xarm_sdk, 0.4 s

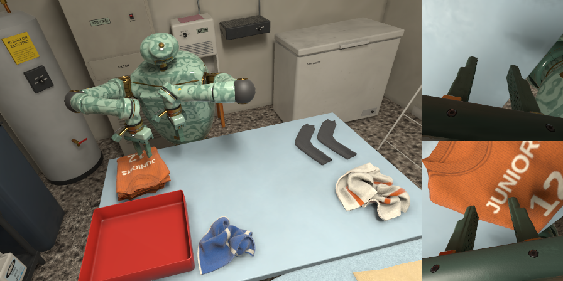R 500 -11 937, 1 1 -100, -26 -97 -1, 40. L 372 104 931, 0 1 -100, -80 -61 -1, 40. Base. Camera 1240 505 1584, -77 -23 -60, -20 97 -12
right.set_servo_cartesian([500.2, -10.5, 936.8, -179.6, -0.2, -15.0])
right.set_gripper_position(312)
left.set_servo_cartesian([372.0, 103.7, 930.7, -179.4, 0.3, -52.7])
left.set_gripper_position(309)
base.move(0.0, 0.0, 0.0)

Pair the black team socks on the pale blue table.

right.set_servo_cartesian([500.0, -9.1, 936.8, -179.7, -0.3, -15.0])
left.set_servo_cartesian([371.9, 105.2, 930.5, -179.5, 0.2, -52.7])
base.move(-5.8, 83.5, 5.6)
